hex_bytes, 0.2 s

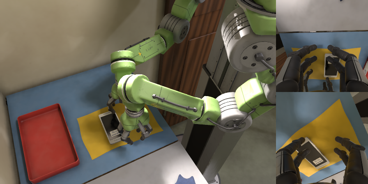R -47 775 586, 0 100 0, 98 0 -18, 81, tips 18 -53 147, 18 44 146, -18 43 147, -18 -44 146. L -6 747 446, 0 100 0, -92 0 -40, 28, tips 18 22 147, 18 -22 147, -18 -22 147, -18 22 147. Base. Camera 820, 1 75 66, 100 -1 0

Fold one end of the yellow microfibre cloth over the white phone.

89F85B7F580380461E8028008468008007A78008007A57FF80085A800755737862800800800C73800800800800800800800800800800800800800800800
